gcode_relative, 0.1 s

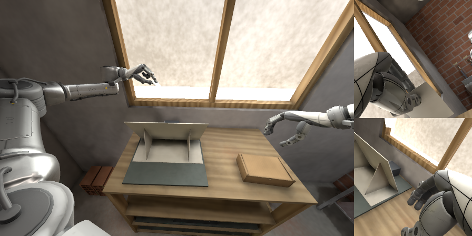R 579 -191 1094, -10 27 -96, 69 71 13, 42, tips 14 22 134, 25 80 135, 7 80 135, -11 81 132. L 678 384 1206, 34 -71 -62, -26 56 -79, 0, tips 18 -47 133, 18 -57 134, 7 -49 68, -11 -46 60. Base. Head 22 35. Camera 137 36 1409, 76 30 -57, 37 -93 0

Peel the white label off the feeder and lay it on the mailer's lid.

T1 G91 G1 X-0.1 Y-0.3 Z0.0 A0.0 B0.0 C0.0 S41.5
T2 G91 G1 X-0.1 Y-0.3 Z0.2
M100 (base) 0.5 -28.6 1.0
